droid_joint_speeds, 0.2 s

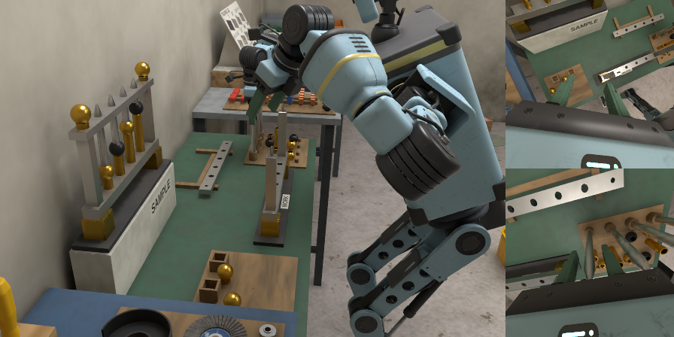R joints 121 51 -96 108 92 -87 55, 488 -256 155, 0 0 -100, 2 -100 0, 43. L joints 151 85 -82 126 -67 91 -166, 381 339 396, 41 -29 -86, -57 -82 1, 56. Torso joints 406. Base. Camera 264 1279 718, 13 -89 -44, -99 -15 0

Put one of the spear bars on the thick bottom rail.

[-0.01, -0.01, -0.07, 0.00, -0.03, 0.07, 0.00, 0.61, -0.01, 0.00, -0.01, 0.00, -0.01, -0.01, 0.00, 0.49, 0.003, 0.000, 0.000, 0.00]
